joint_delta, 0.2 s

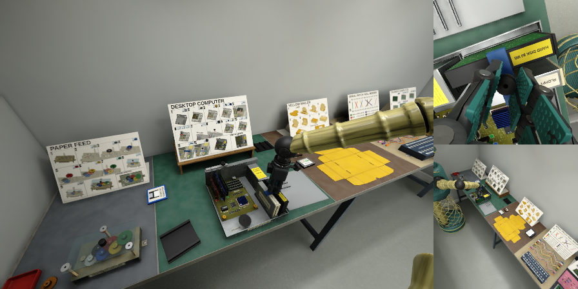R joints 143 54 18 125 -78 -55 165, 576 -362 139, 1 0 -100, -90 44 -1, 21. Torso joints 721. Base. Head -10 35. Camera 136 -16 727, 81 -14 -57, -17 -98 0

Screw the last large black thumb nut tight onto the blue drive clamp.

R498500500499501501499511 B500500500 E501500
